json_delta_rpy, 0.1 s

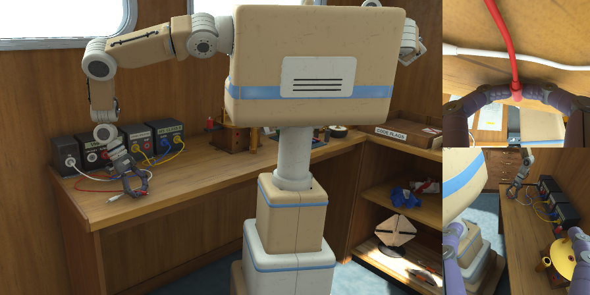R 319 -117 451, -26 86 -44, 93 34 11, 126, tips 0 -74 146, 0 74 147. L 95 478 2, -22 -47 -86, 91 -42 0, 8, tips 0 13 129, 0 -12 130. Base. Camera -967 343 562, 93 -11 -35, -11 -99 2

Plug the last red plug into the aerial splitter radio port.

{"left": {"position": {"x": 0.1, "y": 0.0, "z": 8.6}, "rotation": {"roll": 0.0, "pitch": 0.0, "yaw": 0.2}, "grip": 0.00, "thumb": {"thumb_x": 0.0, "thumb_y": 3.3, "thumb_z": 3.1}, "index": {"index_x": 0.0, "index_y": -4.1, "index_z": 4.6}}}
